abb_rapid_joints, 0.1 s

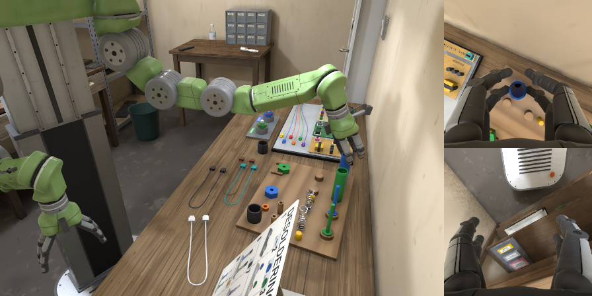R joints -15 -55 56 111 121 147 50, 272 -145 794, 0 0 -100, 9 100 0, 126, tips 18 -74 147, 18 74 147, -18 74 147, -18 -74 147. L joints 31 45 29 35 142 101 -106, 659 585 928, 29 31 -91, 74 -67 0, 20, tips 18 19 147, 18 -17 146, -18 -22 148, -18 22 148. Torso joints 640. Base. Camera 959 -232 1427, -63 58 -51, 69 72 -3
T_ROB_R: MoveAbsJ [-14.7,-55.3,56.4,111.4,120.7,147.2,50.2], vmax, fine, tool0;
T_ROB_R: g_MoveTo 126.1;
T_ROB_R: Set_thumb [18.4,-73.8,146.7];
T_ROB_R: Set_index [18.4,73.7,146.7];
T_ROB_R: Set_middle [-18.4,73.7,146.7];
T_ROB_R: Set_ring [-18.4,-73.6,146.7];
T_ROB_L: MoveAbsJ [31.3,45.0,28.8,34.6,141.8,101.3,-105.5], vmax, fine, tool0;
T_ROB_L: g_MoveTo 19.8;
T_ROB_L: Set_thumb [18.4,18.5,146.5];
T_ROB_L: Set_index [18.4,-17.3,146.3];
T_ROB_L: Set_middle [-18.4,-22.5,147.6];
T_ROB_L: Set_ring [-18.4,22.3,147.8];
Set_torso [639.7];
Set_base [0.0,0.0,0.0];

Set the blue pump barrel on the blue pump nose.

T_ROB_L: MoveAbsJ [31.5,45.5,30.5,34.4,140.7,104.0,-107.2], vmax, fine, tool0;
T_ROB_L: g_MoveTo 22.1;
T_ROB_L: Set_thumb [18.4,19.3,146.8];
T_ROB_L: Set_index [18.4,-19.3,146.8];
T_ROB_L: Set_middle [-18.4,-17.3,147.2];
T_ROB_L: Set_ring [-18.4,16.3,146.8];
Set_base [-0.1,0.1,0.0];
